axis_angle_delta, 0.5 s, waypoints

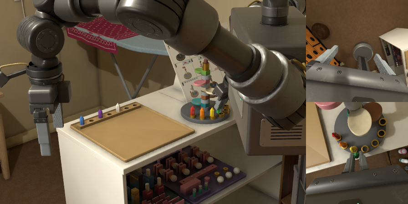R 106 -639 860, 29 -38 -88, -80 -60 0, 14. L 547 285 1221, 0 0 -100, 0 -100 0, 110. Camera 310 1188 1688, 3 -91 -40, -100 -2 -3

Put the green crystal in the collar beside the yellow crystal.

right position: -0.7 -2.1 -1.0; rotation: 0.81 0.59 -0.01 6.7; gripper: 0.0
left position: 0.0 0.0 0.0; rotation: -0.21 0.29 0.94 0.1
